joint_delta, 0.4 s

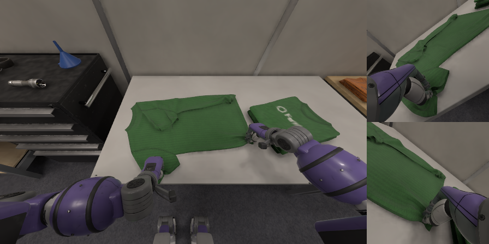R joints 12 54 -13 110 36 -49 23, 424 -322 816, 0 0 -100, 99 10 0, 0, tips 15 39 125, 21 51 126, 4 51 126, -12 47 122. L joints 36 46 -80 138 -13 -91 84, 267 97 819, 0 0 -100, -100 -3 0, 0, tips 19 -47 121, 21 -59 126, 5 -51 123, -13 -51 122. Torso joints 477. Base. Head 0 54. Camera 136 0 1358, 59 0 -81, 0 -100 0

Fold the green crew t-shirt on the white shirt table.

R520506499505515479500500t505538481i498477489m501490494 L555504565540604461455500t501478488i499522491m500504498r500499500 B500500500
